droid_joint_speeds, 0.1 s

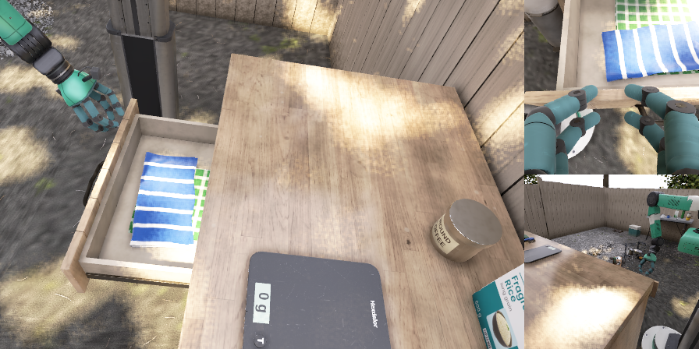R joints 23 79 125 -75 -36 45, 347 34 135, 4 60 -80, 100 -2 4, 30, tips 18 -23 147, 18 23 146, -18 23 146, -18 -23 146. Torso joints 914. Camera 1038 372 863, -62 8 -78, -5 99 14

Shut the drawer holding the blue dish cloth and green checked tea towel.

[0.48, 0.37, -0.62, -1.31, -0.32, 0.84, 0.76, 0.000, 0.000, 0.000, 0.000, 0.000, 0.000, 0.000, 0.000, 0.000, 0.000, 0.000, 0.000, 0.000]
